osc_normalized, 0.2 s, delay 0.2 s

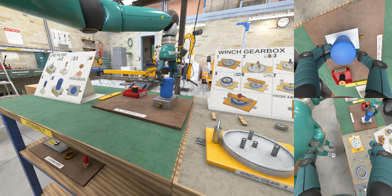R 366 -109 467, -10 62 -78, 99 17 1, 126, tips 0 -75 146, 12 74 147, -12 74 147. L 593 372 125, 0 -1 -100, -100 3 0, 52, tips 0 36 145, 12 -34 146, -12 -33 146. Base. Head 46 17. Camera 172 67 205, 66 69 -30, 72 -70 0

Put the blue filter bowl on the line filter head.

[0.000, 0.000, 0.000, 0.000, 0.000, 0.000, -1.00, 0.000, 0.000, 0.000, 0.000, 0.000, 0.000, 0.000, 0.000, 0.000, 0.002, -0.003, 0.000, 0.001, 0.002, 0.663, 0.00, 0.000, 0.022, 0.000, 0.000, -0.008, 0.000, 0.000, -0.008, 0.000, 0.000, 0.000, 0.000, 0.000, 0.000]
